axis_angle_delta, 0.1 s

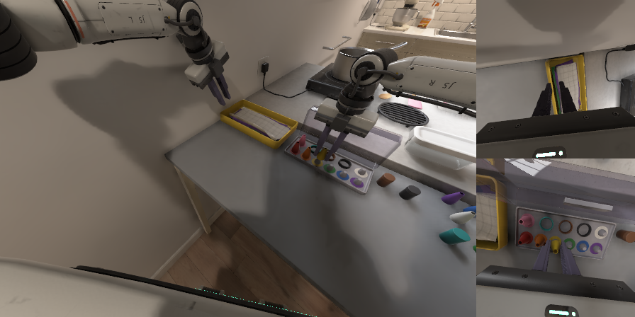R 548 -196 49, 0 0 -100, -50 -87 0, 25. L 678 159 141, 39 -19 -90, 77 -46 43, 20. Base. Head 10 48. Camera 148 14 424, 66 12 -74, 17 -98 0

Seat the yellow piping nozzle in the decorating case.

right position: 0.0 0.0 -0.5; gripper: 2.2
left position: 0.0 0.0 0.0
base: 0.0 0.0 0.0
